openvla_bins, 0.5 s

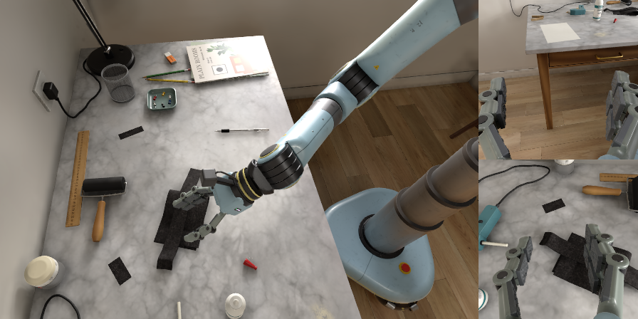R -110 128 606, -81 50 32, -30 -81 51, 60. L 669 445 442, -99 10 13, -1 -82 58, 104. Camera 735, 4 -54 -84

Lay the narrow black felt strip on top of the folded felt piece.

done
